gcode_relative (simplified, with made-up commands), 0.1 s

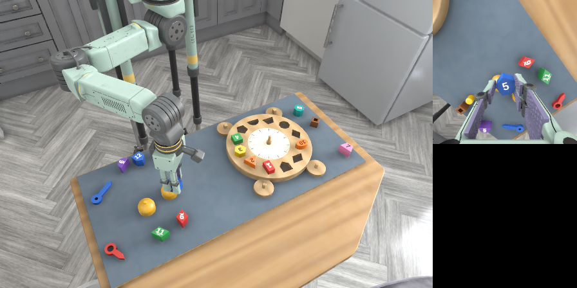R 709 -190 114, 1 0 -100, 73 -68 1, 35. Base. Camera 1205 -324 838, -58 31 -75, 47 88 0

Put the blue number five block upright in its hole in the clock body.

G91 G1 X-12.1 Y26.9 Z0.2 A-0.4 B0.0 C-6.5 S26.1
